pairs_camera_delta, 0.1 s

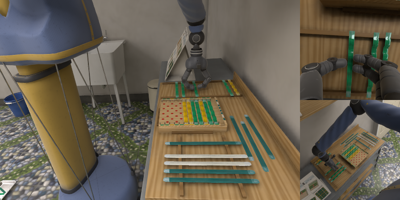R 248 -62 1093, 7 93 36, -99 2 13, 14, tips 0 -19 159, 15 17 160, -15 18 161. Base. Camera 499, -9 -88 -46

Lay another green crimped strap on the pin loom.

position x=+1 y=+5 z=+3 rotation rx=+0.1 ry=+0.1 rz=-0.2 grip=+1 thumb thumb_x=+0 thumb_y=-1 thumb_z=+0 index index_x=+0 index_y=+0 index_z=+0 middle middle_x=+0 middle_y=+0 middle_z=+0 | base forward=+0 left=+0 turn_left=+0.0
